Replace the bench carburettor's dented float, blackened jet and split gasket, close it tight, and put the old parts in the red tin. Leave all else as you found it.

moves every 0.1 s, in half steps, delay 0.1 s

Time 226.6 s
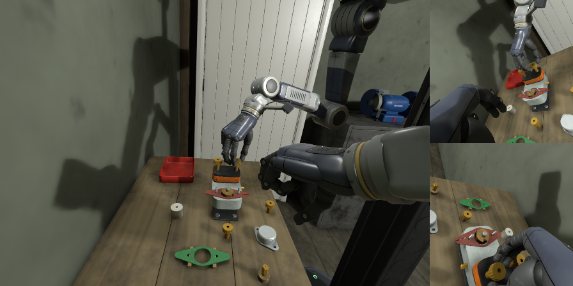C523 R523574392500600500422500438028t515525625i524568626m506569625r490541565l479539560e610546436 L532553319483595527550531419055t515488624i524418625m506418626r490460566l479461560e626511269

R500500498500590502500
R500500500500594500500
R500500502500602500500
R500500502500608500500
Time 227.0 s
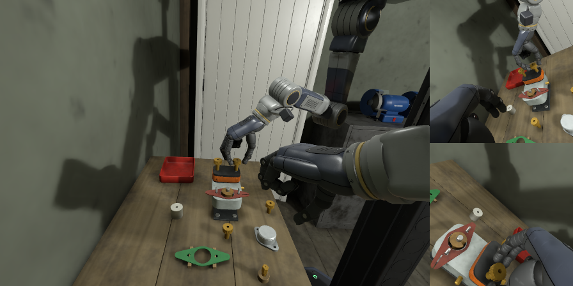C523 R523574391501600500400501501028t515525625i524568626m506569625r490541566l479539560e609546437 L532553319483595527550531419055t515488624i524418625m506418626r490460566l479461560e626511269

R500500502500610500500
R502498502500600500500t500506500i500494500m501495500
R502498502500578500500
R502498502500552500500t500506500i500494500m500495500
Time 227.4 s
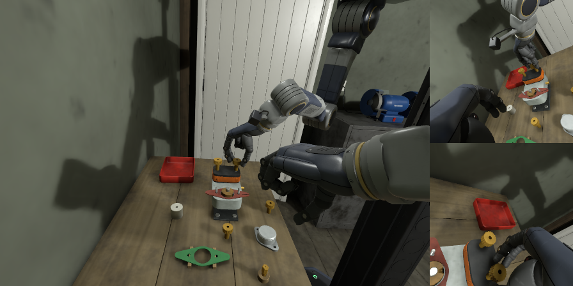C523 R523574391500600500430500572026t515526625i524567626m506568625r490541566l479539560e594544427 L532553319483595527550531419055t515488624i524418625m506418626r490460566l479461560e626511269

R502498504500526500500t500501499i499498499m500499499
R504500504500498498500t501507498i499496499m499496498l500500499
R504500504500470498500t501514496i498494498m500493497r500500497l501500497
R502498502500442500500t502518494i499491497m500492497
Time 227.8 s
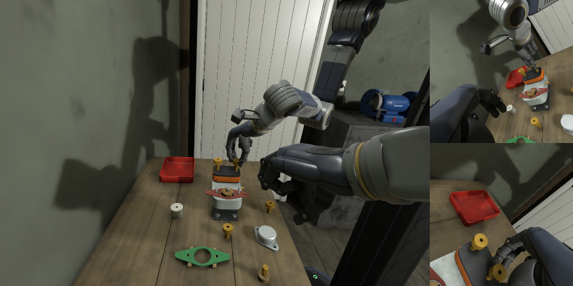C523 R522574391500600500447500585020t515529624i524564625m506565625r490541566l479539560e590542423 L532553319483595527550531419055t515488624i524418625m506418626r490460566l479461560e626510269

R502498504500414500500t501517494
R502498504500398500500i499491497r500500497l501500497
R502498504500392500500t500517495
R502498504500394502500m499492497r500500497
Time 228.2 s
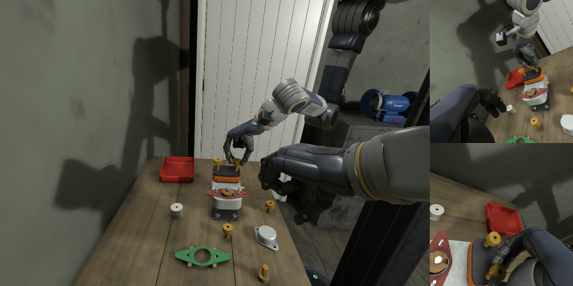C523 R523574391501600500409500542017t517531624i525563625m507564625r490541562l479539556e601545433 L532553319483595527550531419055t515488624i524418625m506418626r490460566l479461560e626511269

R502498504498402502500t499516495r500500497l500500498
R502498504498408500500
R500498504500410500500
R500498504500410502500r499501498l500501499
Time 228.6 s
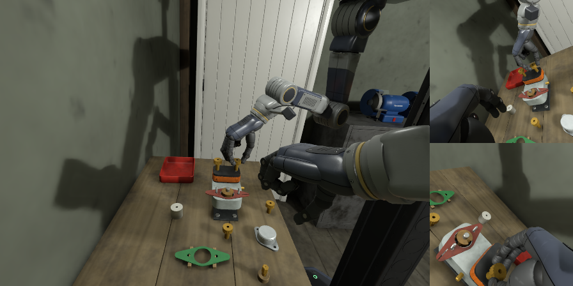C523 R523574391501600500405501468017t516531624i525563625m506564625r491540559l479539553e612546438 L532553319483595527550531419055t515488624i524418625m506418626r490460566l479461560e626511269

R500498504498404500500
R500500504498398498500
R500500502500392500500r500501499l500501499
R500498502500390500500
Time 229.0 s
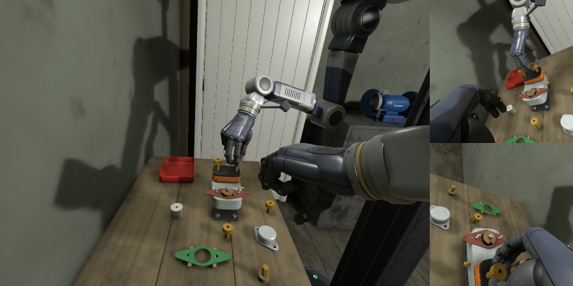C523 R523574391500600501449501414017t516531624i524563625m506564625r490541557l479540552e604546434 L532553319483595527550531419055t515488624i524418625m506418626r490460566l479461560e626511269

R500498502500390498500
R500498502500390498500t499516495r500501499l500501499e396470484
R500498500500390498500
R500498500500392498500t499515495m500493498
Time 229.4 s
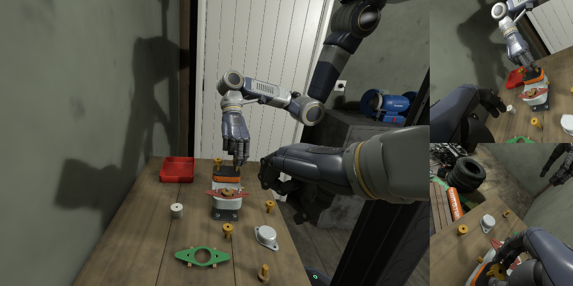C523 R522574392499600501529501404017t516531624i524563625m506564625r490542557l478541551e583541432 L532553319483595527550531419055t515488624i524418625m506418626r490460566l479461560e626511269

R500498502500418498500t499508498i499496499m500497499
R500498502500460498500t500501500i500501500m500501500r500499500l500499501
Rt500499500i500502500m500502500
R502498502500498500500t500497500i500503500m500503500
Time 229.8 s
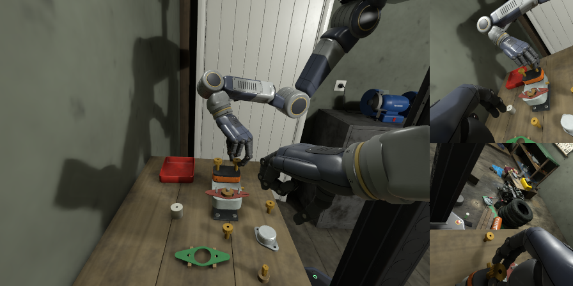C523 R522574392500600500576500435018t516530624i525564625m505565625r490542556l478541551e569535430 L532553319483595527550531419055t515488624i524418625m506418626r490460566l479461560e626511269

Rt499497500i500503500m500504500
Rm500503500
Rt499498500i500502500m500501500r500499502l501500502
R502500502500528500500t499498500i499501500r500499504l501500503
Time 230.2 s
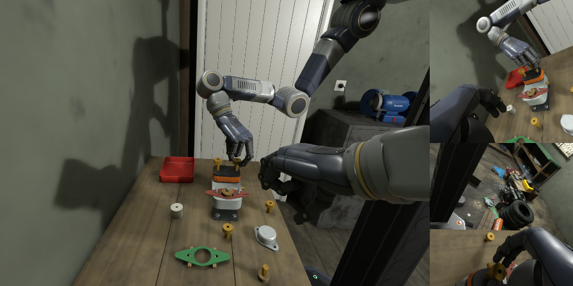C523 R522574392500600500577500436025t516527624i525567625m506569625r490542556l478541552e569535430 L532553319483595527550531419055t515488624i524418625m506418626r490460566l479461560e626511269

R502500502500572500500i499501500m501500500r500499507l501499503
R504498504500600500500l501498503
R504498504500608500500r500500504l501498503
R504500502500608500500r500500502
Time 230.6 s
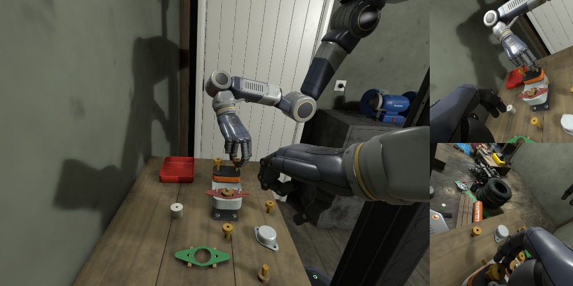C523 R522574391500600500541500409028t515525624i524568625m506569625r490540563l479539555e579540431 L532553319484595527550531419055t515488624i524418625m506418626r490460566l479461560e626511269

R504500502498608500500r500500502l500500502
R502498502498608500500r500500502
R502498502500608500500l500500501
R502498500500602502500l500500501
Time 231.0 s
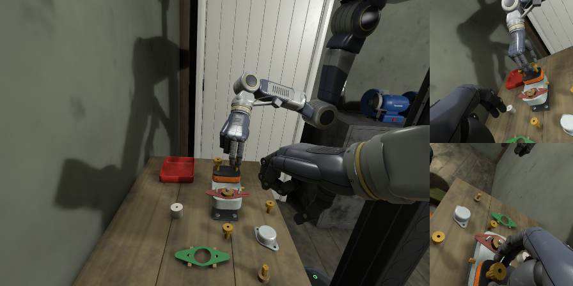C523 R522574392500600500461500408028t515525624i524568625m506569625r490540565l479539558e600545433 L532553319483595527550531419055t515488624i524418625m506418626r490460566l479461560e626510269

R504500500500596502500l500500501
R504500500498592500500
R502498498498590500500
R500500500500590500500
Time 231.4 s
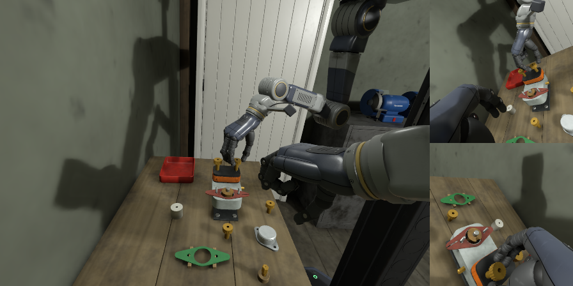C523 R523574392500600500409500458028t515525624i524568625m506569625r490540566l478538559e612545437 L532553319483595527550531419055t515488624i524418625m506418626r490460566l479461560e626511269

R500500500500596500500
R500500500500604500500
R500498502500610502500
R500498502500610500500t500503500i500498500m500498500
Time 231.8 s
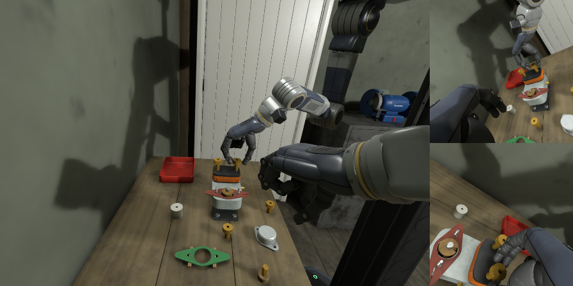C523 R523574391501600500404501528028t515525624i524568625m506569625r490540566l478539559e604546435 L532553319483595527550531419055t515488624i524418625m506418626r490460566l479461560e626511269

R502498502500592500500t500505500i500495500m500496500
R502498504500568500500t500505500m500496500
R502500504500542498500t500505500i500495500m500496500
Rt500499500i500496500m500495500
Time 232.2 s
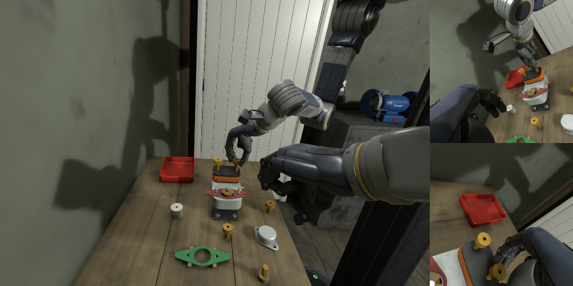C523 R522574391499600500443499582021t515529625i524565625m506566625r490540566l478539559e591543424 L532553319483595527550531419055t515488624i524418625m506418626r490460566l479461560e626511269

R502500502500486498500t500503499i500499500m500499500
R502500502500458500500t501510497i499496498m500497498r500500498l500501499
R504500502500432500500t502517495i499494498m499495497r500500497l501501497
R502500504500410500500t502517495i498492498m499493497
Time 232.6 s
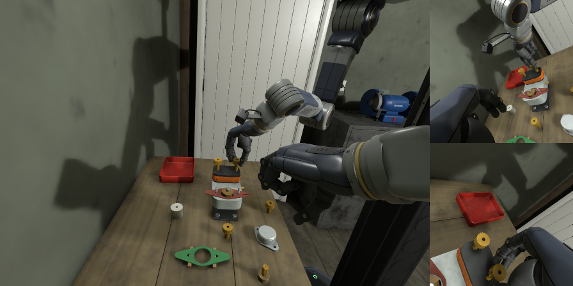C523 R522574391500600500438500578019t515530624i524563626m506564625r490540566l478539559e592543425 L532553319483595527550531419055t515488624i524418625m506418626r490460566l479461560e626510269

R502498504500400500500i499492498r500500497
R502498504500398500500t501516495i499491497r500500497l500500498
R502498504500402502500t500516495i499491497l500500498
R502498504498406502500r500500497l500501498
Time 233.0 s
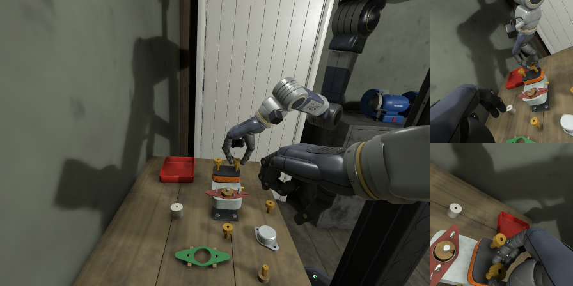C523 R523574391501600501402501518017t516531624i524563625m506564625r490540562l479540556e606546436 L532553319483595527550531419055t515488624i524418625m506418626r490460566l479461560e626511269

R500498504498408500500
R500498504500410500500t500515495r500501497l500501498
R500498504500408500500
R500500502498404500500
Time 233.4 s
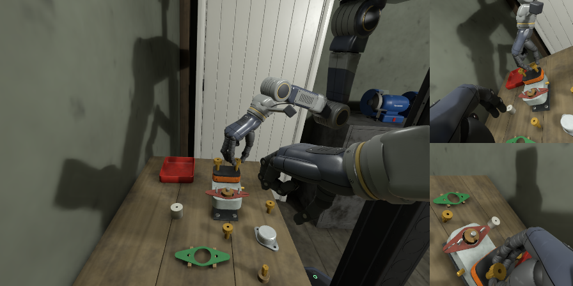C523 R523574391500600501413501451017t516531624i524563625m506564625r491540559l479541553e611546437 L532553319483595527550531419055t515488624i524418625m506418626r490460566l479461560e626511269

R500500502498400500500t499515495r499501498l500501498
R500498502500398500500
R500498502500396498500
R500498502500396498500r500502499
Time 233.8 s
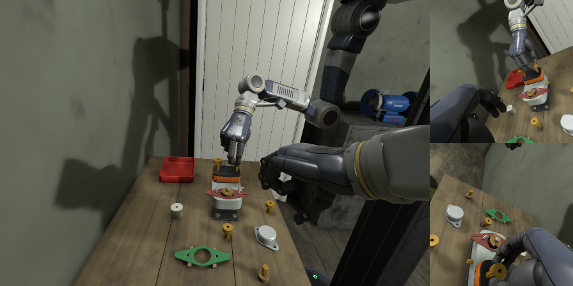C523 R523574392499600501469501405017t515531624i524563625m506564625r490541556l478542551e599545434 L532553319483595527550531419055t515488624i524418625m506418626r490460566l479461560e626511269

R500498502500396498500
R500498500500398498500e407466486
R500498502500406498500
R502498502500422498500
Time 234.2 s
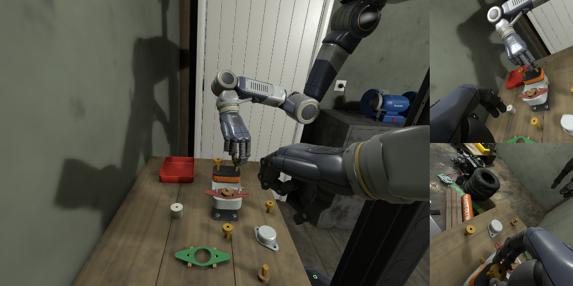C523 R522574392499600500544501410017t515531624i524563625m506564625r490543556l478542551e578540431 L532553319483595527550531419055t515488624i524418625m506418626r490460566l479461560e626511269

R502498502500446498500
R502498502500474500500
hold
hold
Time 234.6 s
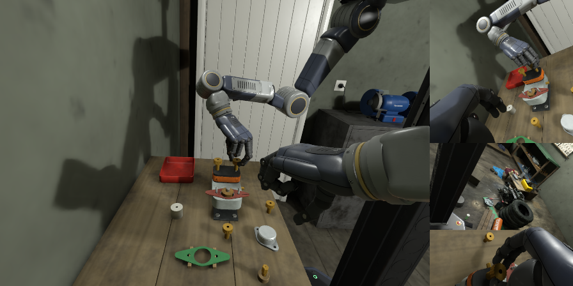C523 R522574391500600500577500436017t514531624i524563625m506564625r490543556l478542551e569535430 L532553319483595527550531419055t515488624i524418625m506418626r490460566l479461560e626511269

R502480502500500500500
R502464502500502500500e486492521
R510470501500508500500e496500528
R521490506500518500500t503515495i498491497m501492497
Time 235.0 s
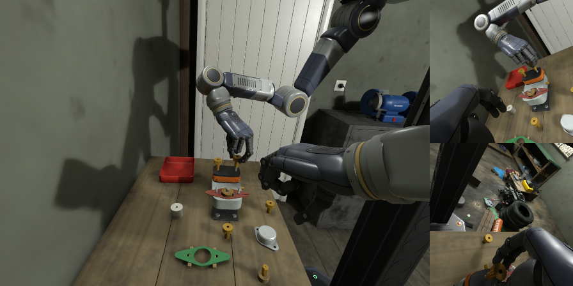C523 R522570391500600500577500436017t514531624i524563625m506564625r490543556l478542551e568534432 L532553319483595527550531419055t515488624i524418625m506418626r490460566l479461560e626510269

R537518507500532500500
R551544508500548500500
R567566511500562500500
R573576512498570500500
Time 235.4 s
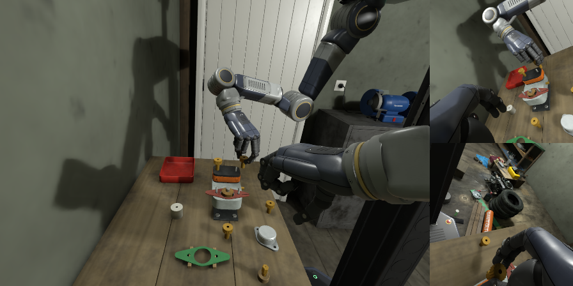C523 R529573392500600501560501420017t514531624i524563625m507564625r490543556l478542551e579540435 L532553319484595527550531419055t515488624i524418625m506418626r490460566l479461560e626511269

R561576511498558500500
R543572509500540500500
R520560504500520500500
R506544502500506500500
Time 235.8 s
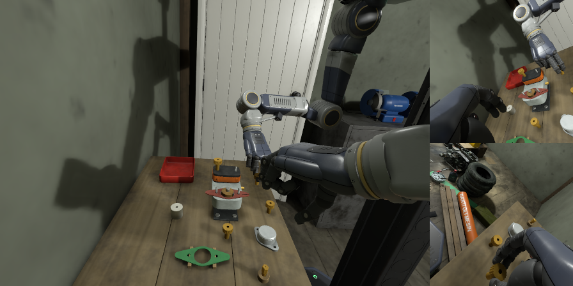C523 R542590394500600500521500402017t515531624i524563625m507564625r490543556l478542551e606546436 L532552319483595527550531419055t515488624i524418625m506418626r490460566l479461560e626511269

R500522502
R502506502
hold
hold
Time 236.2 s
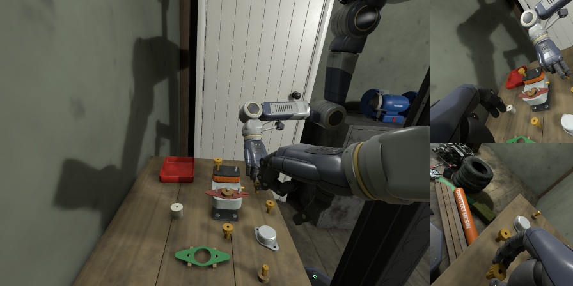C523 R542596394500600500518500402017t515531624i524563625m507564625r490543556l478542551e608546436 L532553319484595527550531419055t515488624i524418625m506418626r490460566l479461560e626511269

hold
R502510502
R500520502t502512497i499494498m499494498
R500514502t501504499i500498499m500498499
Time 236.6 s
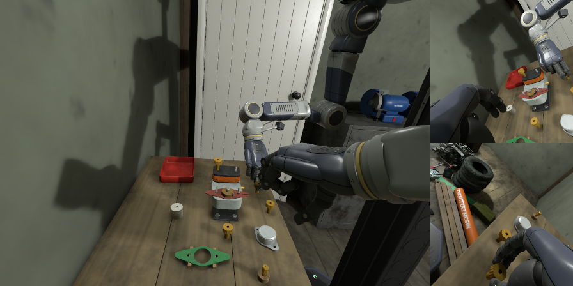C523 R543597394500600500518500402017t515531624i524563625m507564625r490543556l478542551e608546436 L532553319483595527550531419055t515488624i524418625m506418626r490460566l479461560e626511269

Rt500499500i500501500m500501500
Rt500498500i500502500m501502500
Rt500497500i500503500m500503500
Rt500497500i500503500m500503500
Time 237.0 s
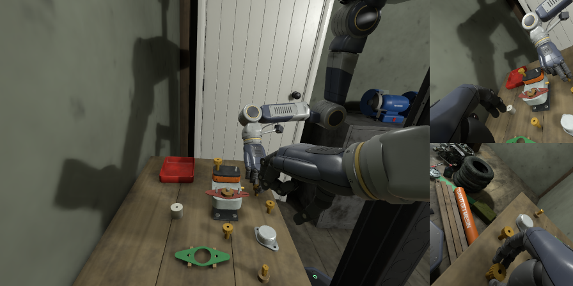C523 R542599394500600500518500402021t515529624i524564625m507566625r490543556l478542551e608546436 L532553319483595527550531419055t515488624i524418625m506418626r490460566l479461560e626511269

hold
Rr500499502l500499501
Rt500499500i500501500r500496503l501497503
Rt500499500r500499505l501498505
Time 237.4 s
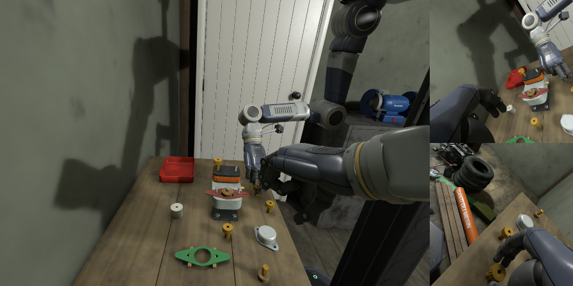C523 R542599394500600500518500402026t515526624i524567625m507568625r490542557l478541551e608546436 L532553319483595527550531419055t515488624i524418625m506418626r490460566l479461560e626511269

Rr500499504
Ri500501500r500501505l500500502
Rr500499505l500500503
R502496500
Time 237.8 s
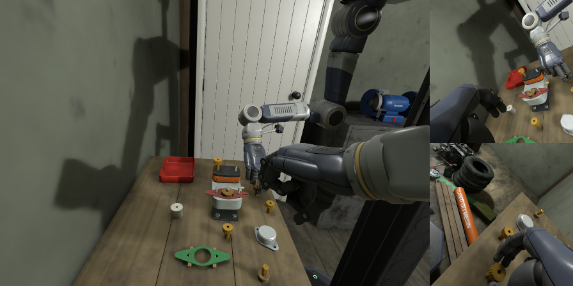C523 R542599394500600500518500402027t514526624i524568625m507568625r490541562l479539556e608546436 L532553319483595527550531419055t515488624i524418625m506418626r490460566l479461560e626511269

R502474500r500500502l500500503
R502450502r500500501
R500428502500506502500
R496418502500516500500
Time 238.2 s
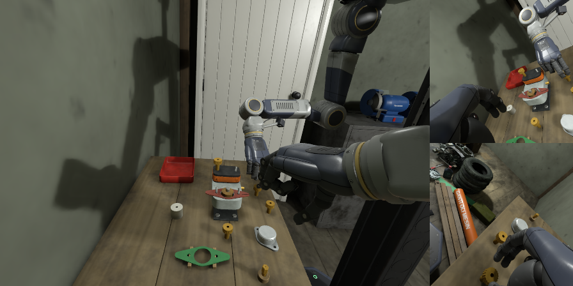C523 R542591394500600500518500402028t514526624i524569625m507568625r490540566l478539559e608546436 L532553319483595527550531419055t515488624i524418625m506418626r490460566l479461560e626511269

R486428501500544500500
R472442500500574500500
R468458499500592500500
R466470499498598500500
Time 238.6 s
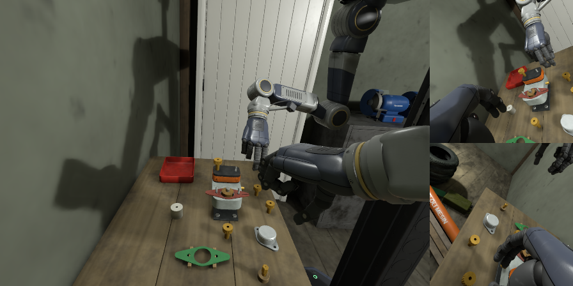C523 R538577394500600501477501403028t514526624i524569625m507568625r490540566l478539559e611546436 L532553319483595527550531419055t515488624i524418625m506418626r490460566l479461560e626511269

R466478497498598500500
R464482497500598500500
R466482497500596502500
R466482499500594502500
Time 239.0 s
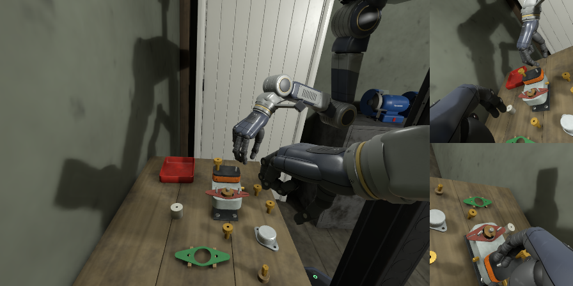C523 R530572393501600501417501444028t514526624i524569625m507568625r490540566l478539559e617545437 L532553319483595527550531419055t515488624i524418625m506418626r490460566l479461560e626511269

R466482499500594502500
R466484497498594500500
R464482497498596500500
R464482499500598502500
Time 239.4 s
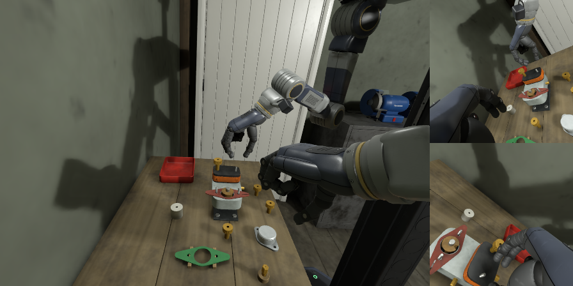C523 R522568392501600500401501511028t514526624i524569625m507568625r490540566l478539559e607546437 L532553319483595527550531419055t515488624i524418625m506418626r490460566l479461560e626511269

R464482499500598502500
R466480499500596500500
R472482498500580500500
R480488500500560500500
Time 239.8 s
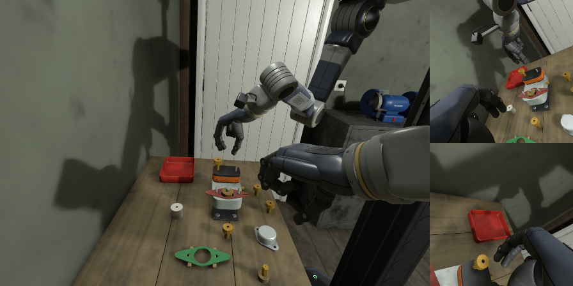C523 R514564391500600500432499573028t514526624i524569625m507568625r490540566l478539559e585542428 L532553319483595527550531419055t515488624i524418625m506418626r490460566l479461560e626511269

R486492503498548500500
R484490503498544500500e480478447
R484498501500544500500e494478432
R488510499500544500500e495476438
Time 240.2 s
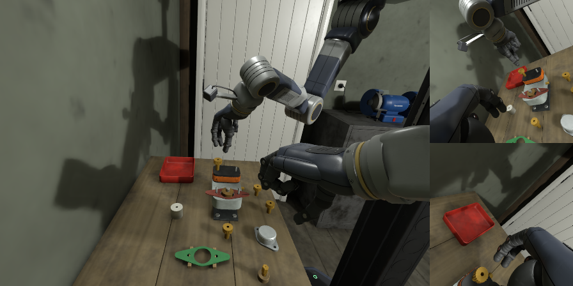C523 R510563391500600500464500593028t514526624i524569625m507568625r490540566l478539559e576536417 L532553319483595527550531419055t515488624i524418625m506418626r490460566l479461560e626511269

R492522501500532500500e493480460
R496530502500514500500
R500526504
hold
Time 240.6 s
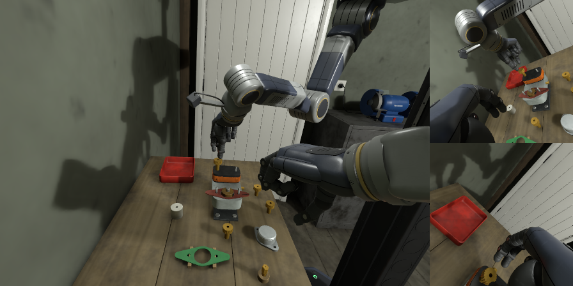C523 R508568391500600501483499598028t514526624i524569625m507568625r490540566l478539559e575533408 L532553319483595527550531419055t515488624i524418625m506418626r490460566l479461560e626510269

hold
hold
hold
R502512502
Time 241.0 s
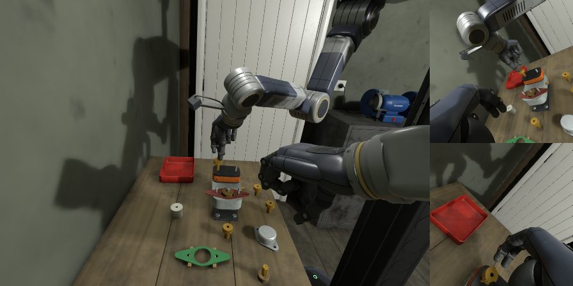C523 R508569391500600500482500598028t514526624i524569625m507568625r490540566l478539559e575533409 L532553319483595527550531419055t515488624i524418625m506418626r490460566l479461560e626510269

R502522502t501503500i500497500m500496500
R502526502t501504500i500496500m500495500
R502522502i500496500
R502512502t500503500i499496500
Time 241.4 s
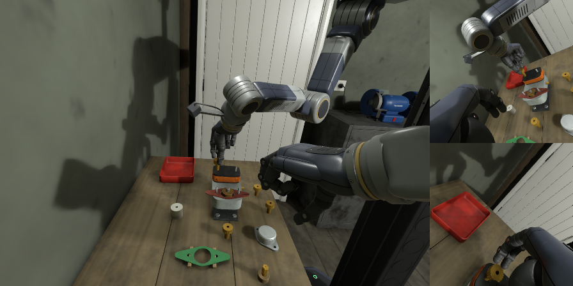C523 R508573391500600501482499598022t515528624i524566625m507565625r490540566l478539559e576533409 L532553319483595527550531419055t515488624i524418625m506418626r490460566l479461560e626510269

R502504500498496500500t500499500i500496500m500501500
R502500500498478500500t500503499i499499499m499498499
R502500502500454500500t501511497i499495498m499494498r500500498l501500499
R502500502500426500500t502519494i498491497m499489496r500500497l501500497
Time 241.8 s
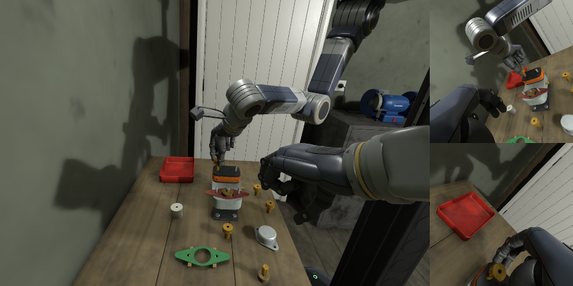C523 R508574391500600500471500596020t515529624i524564625m506565625r490540566l478539559e577535410 L532553319483595527550531419055t515488624i524418625m506418626r490460566l479461560e626510269

R502498502500406500500t501517495m500491497
R502498504500396502500t501517495m500491497r500500497
R502498504500396502500r500500497l501501498
R502498502500396500500t501519493i499491497m500491496l501501498
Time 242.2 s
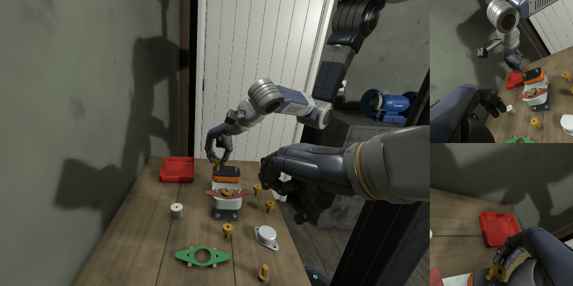C523 R508575391500600500416500554017t516531624i523563625m506563625r490540562l479539556e589542423 L532553319483595527550531419055t515488624i524418625m506418626r490460566l479461560e626510269

R502498502500396500500t500520493i499490497m500490496r500500497l500501498
R502498502500398502500l500500498
R500498502500400502500r500501497l500500498e510504525
R500498502500400502500e482500530
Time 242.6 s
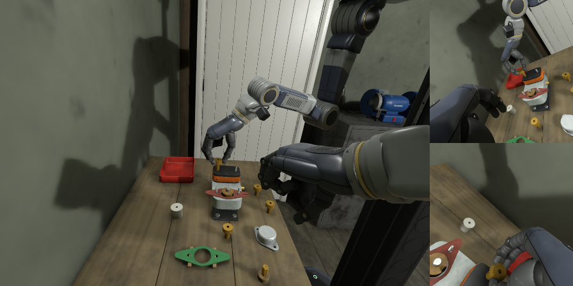C523 R508574391500600500402500480016t515531624i524563625m506563625r491540559l479540553e599545432 L532553319483595527550531419055t515488624i524418625m506418626r490460566l479461560e626510269

R500498502500400500500
R500500502500398500500i498491497r499501498l500501499
R500500502500396500500e427482520
R500500502500394500500
